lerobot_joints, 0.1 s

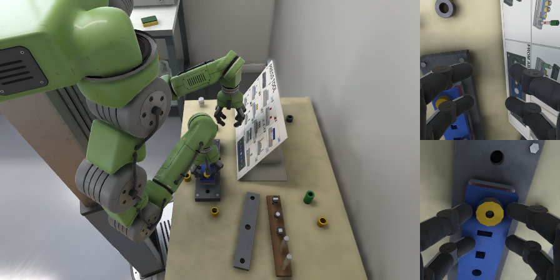R joints -39 -39 27 115 139 124 4, 240 -55 78, 1 7 -100, -99 14 0, 32, tips 19 -24 146, 18 24 146, -18 23 146, -18 -23 146. L joints -20 -26 53 87 119 149 -69, 389 85 149, 0 0 -100, 88 -48 0, 33, tips 19 25 147, 18 -24 146, -18 -24 147, -18 24 146. Torso joints 834. Base. Camera 113 -603 927, 17 62 -77, 94 -32 -5
{"right_j1.pos": -38.8, "right_j2.pos": -38.8, "right_j3.pos": 26.9, "right_j4.pos": 114.5, "right_j5.pos": 139.4, "right_j6.pos": 124.0, "right_j7.pos": 4.1, "right_grip.pos": 25, "right_thumb_x.pos": 18.7, "right_thumb_y.pos": -23.9, "right_thumb_z.pos": 146.3, "right_index_x.pos": 18.4, "right_index_y.pos": 23.7, "right_index_z.pos": 146.1, "right_middle_x.pos": -18.4, "right_middle_y.pos": 23.3, "right_middle_z.pos": 146.2, "right_ring_x.pos": -18.4, "right_ring_y.pos": -23.5, "right_ring_z.pos": 146.2, "left_j1.pos": -19.9, "left_j2.pos": -26.2, "left_j3.pos": 52.6, "left_j4.pos": 86.5, "left_j5.pos": 119.5, "left_j6.pos": 148.8, "left_j7.pos": -69.3, "left_grip.pos": 26, "left_thumb_x.pos": 18.8, "left_thumb_y.pos": 24.8, "left_thumb_z.pos": 147.0, "left_index_x.pos": 18.4, "left_index_y.pos": -24.4, "left_index_z.pos": 146.2, "left_middle_x.pos": -18.4, "left_middle_y.pos": -23.9, "left_middle_z.pos": 146.6, "left_ring_x.pos": -18.4, "left_ring_y.pos": 24.2, "left_ring_z.pos": 146.2, "t1.pos": 834.3, "forward.pos": 0.0, "left.pos": 0.0, "turn_left.pos": 0.0}

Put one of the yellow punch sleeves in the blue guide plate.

{"right_j1.pos": -38.9, "right_j2.pos": -40.7, "right_j3.pos": 30.2, "right_j4.pos": 112.3, "right_j5.pos": 139.7, "right_j6.pos": 125.3, "right_j7.pos": -23.9, "right_grip.pos": 25, "right_thumb_x.pos": 18.7, "right_thumb_y.pos": -24.2, "right_thumb_z.pos": 146.2, "right_index_x.pos": 18.4, "right_index_y.pos": 23.8, "right_index_z.pos": 146.0, "right_middle_x.pos": -18.4, "right_middle_y.pos": 22.6, "right_middle_z.pos": 146.5, "right_ring_x.pos": -18.4, "right_ring_y.pos": -23.6, "right_ring_z.pos": 146.1, "left_j1.pos": -19.9, "left_j2.pos": -26.2, "left_j3.pos": 52.6, "left_j4.pos": 86.5, "left_j5.pos": 119.5, "left_j6.pos": 148.8, "left_j7.pos": -69.2, "left_grip.pos": 26, "left_thumb_x.pos": 18.8, "left_thumb_y.pos": 24.8, "left_thumb_z.pos": 147.1, "left_index_x.pos": 18.4, "left_index_y.pos": -24.2, "left_index_z.pos": 146.2, "left_middle_x.pos": -18.4, "left_middle_y.pos": -24.0, "left_middle_z.pos": 146.0, "left_ring_x.pos": -18.4, "left_ring_y.pos": 24.3, "left_ring_z.pos": 146.1, "t1.pos": 834.3, "forward.pos": -0.1, "left.pos": 0.0, "turn_left.pos": 0.0}
